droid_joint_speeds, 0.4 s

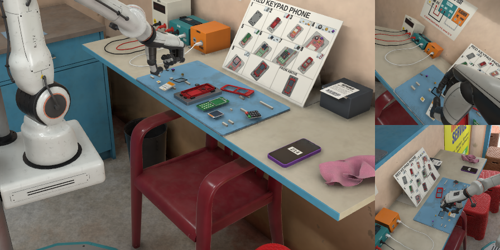R joints -20 -9 135 27 11 -33, 520 214 64, 11 11 -99, 91 39 15, 2, tips 24 50 154, 26 84 156, 9 62 106, -14 57 94, -30 56 85. Torso joints 449. Base. Camera -131 -1332 791, 37 79 -49, 90 -44 -2

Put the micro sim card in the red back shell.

[-0.14, 0.05, -0.10, -1.27, 0.16, 1.45, 0.99, 0.000, 0.000, 0.000, 0.000, 0.000, 0.000, 0.000, 0.000, 0.000, 0.000, 0.000, 0.000, 0.000, 0.000, 0.000, 0.000, 0.000, 0.000, 0.000]
